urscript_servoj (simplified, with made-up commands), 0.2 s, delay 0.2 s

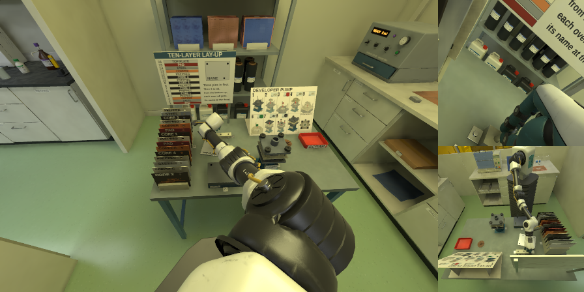R joints 35 32 42 -3 -41 40, 545 -638 64, 12 -14 -98, 65 -74 18, 0, tips 15 37 124, 21 48 125, 4 54 126, -13 48 121, -28 50 109. Torso joints 441. Base. Head -52 46. Camera 43 -69 706, 43 -54 -72, -78 -62 0
servoj([0.6061, 0.5610, 0.7256, -0.0449, -0.7102, 0.6946])
rq_move(255)
set_thumb([0.015, 0.037, 0.124])
set_index([0.021, 0.048, 0.125])
set_middle([0.004, 0.054, 0.126])
set_ring([-0.013, 0.048, 0.121])
set_little([-0.028, 0.050, 0.109])
set_torso([0.441])
set_base([0.000, 0.000, 0.0000])
set_head([-0.9016, 0.7987])

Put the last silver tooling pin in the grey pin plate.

servoj([0.5528, 0.5911, 0.9189, -0.0274, -0.8656, 0.7126])
set_thumb([0.016, 0.045, 0.122])
set_index([0.021, 0.050, 0.124])
set_middle([0.005, 0.050, 0.123])
set_base([0.000, 0.000, 0.0004])
